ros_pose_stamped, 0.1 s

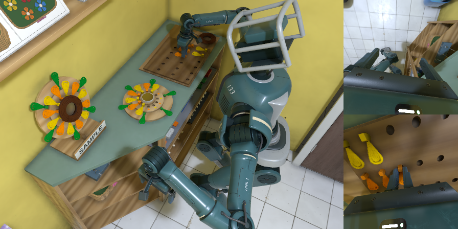R 380 -400 839, 1 0 -100, 23 97 0, 13. L 309 445 935, 0 -1 -100, 91 -40 0, 110. Base. Camera 192 827 1840, 12 -61 -78, -97 -23 3
right_pose: {position: {x: 0.3796, y: -0.4001, z: 0.8385}, orientation: {x: 0.115, y: 0.993, z: 0.000, w: 0.007}}
right_gripper: {position: 0.0127}
left_pose: {position: {x: 0.3093, y: 0.4447, z: 0.9348}, orientation: {x: 0.838, y: 0.546, z: -0.003, w: 0.004}}
left_gripper: {position: 0.1100}
base: {forward: 0.0000, left: 0.0000, turn_left: 0.000}

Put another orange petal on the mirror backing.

right_pose: {position: {x: 0.3799, y: -0.4000, z: 0.8389}, orientation: {x: 0.113, y: 0.994, z: 0.002, w: 0.006}}
right_gripper: {position: 0.0000}
base: {forward: -0.0001, left: 0.0000, turn_left: 0.000}
